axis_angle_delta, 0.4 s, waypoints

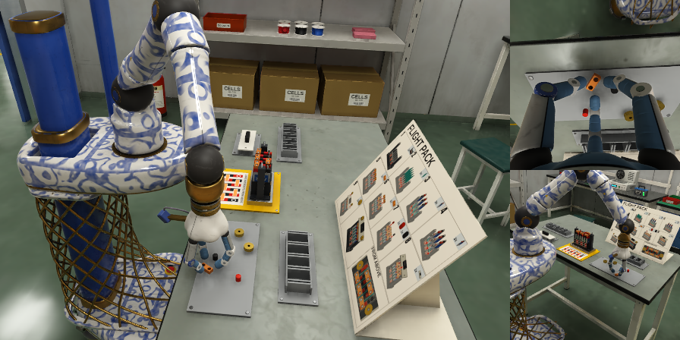R 324 -386 24, 0 0 -100, 56 83 0, 30, tips 0 -23 146, 20 11 147, -20 11 147. Base. Camera 439 -1007 658, -3 85 -53, 100 6 4

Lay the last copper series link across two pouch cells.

position: 0.0 0.1 -1.2; rotation: -0.08 -0.22 -0.97 0.2; thumb: 0.0 0.0 0.0; index: 0.0 0.0 0.0; middle: 0.0 0.0 0.0
base: 0.0 0.0 0.0
